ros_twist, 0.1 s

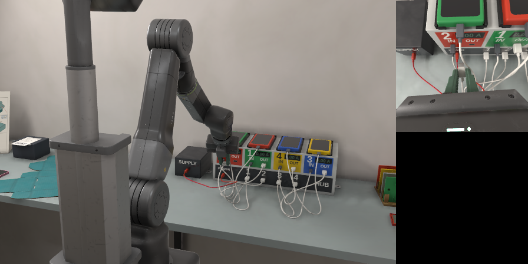R 606 -82 114, 54 5 -84, 8 -100 0, 15. Base. Camera -848 -440 641, 92 29 -27, 31 -95 1

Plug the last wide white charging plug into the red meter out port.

twist: {linear: {x: 0.112, y: -0.062, z: -0.028}, angular: {x: 0.00, y: -0.03, z: -0.21}}
gripper: {position: 0.000}
cmd_vel: {linear: {x: 0.000, y: 0.000}, angular: {z: 0.00}}
